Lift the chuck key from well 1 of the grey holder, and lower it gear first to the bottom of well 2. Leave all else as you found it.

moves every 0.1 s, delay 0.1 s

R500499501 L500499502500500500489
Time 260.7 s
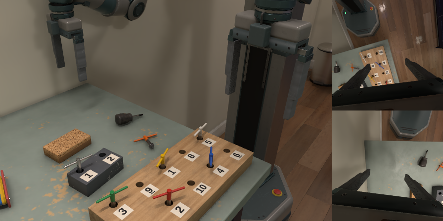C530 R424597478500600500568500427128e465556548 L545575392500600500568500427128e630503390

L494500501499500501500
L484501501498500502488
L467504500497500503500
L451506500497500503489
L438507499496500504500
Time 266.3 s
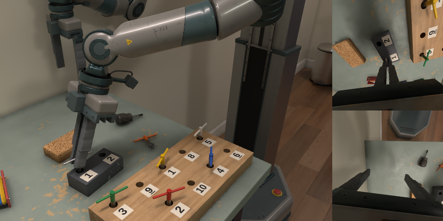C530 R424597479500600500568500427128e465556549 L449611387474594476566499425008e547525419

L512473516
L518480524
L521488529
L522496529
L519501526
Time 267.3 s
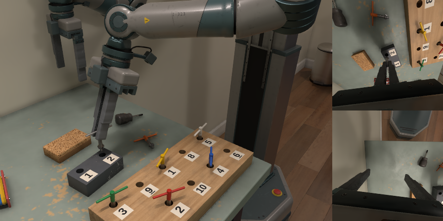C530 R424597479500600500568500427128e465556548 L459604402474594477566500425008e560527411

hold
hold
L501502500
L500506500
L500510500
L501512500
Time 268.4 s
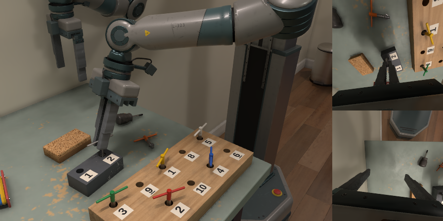C530 R424597479500600500568500427128e465556549 L459612402474594477567500425008e560530413

L501508501
hold
hold
hold
hold
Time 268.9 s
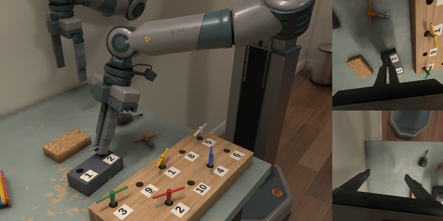C530 R424597479500600500568500427128e465556549 L459615402474594477567500425008e559531414

L501500501500500500530
hold
hold
hold
L501497500
L501491500
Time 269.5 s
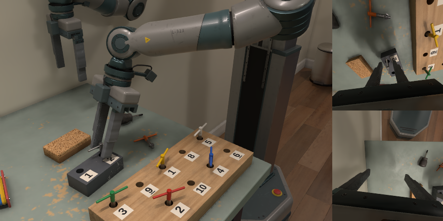C530 R424597479500600500568500427128e465556548 L459615402474594477567500425038e559531414

L502483501
L503470502
L504459503
L506452504
L508451506e504480484
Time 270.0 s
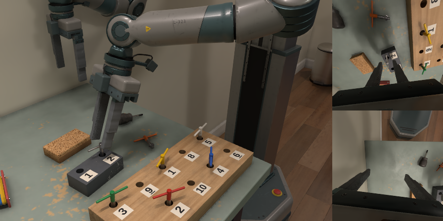C530 R424597479500600500568500427128e465556549 L460604402474594476567500425038e562527410

L509460507e503482487
L507471506
L505484505
hold
hold
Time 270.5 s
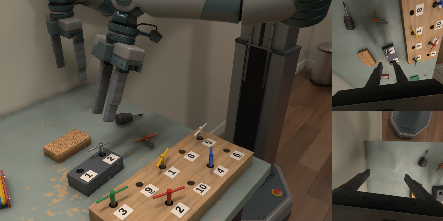C530 R424597479500600500568500427128e465556549 L462591404474594476566500425038e563522406

hold
hold
hold
hold
hold
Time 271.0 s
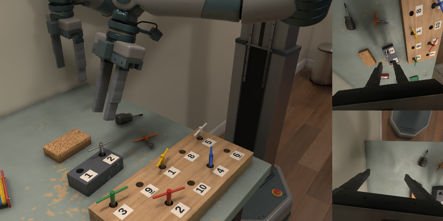C530 R424597479500600500568500427128e465556548 L462591405474594477567500425038e563522406

hold
hold
hold
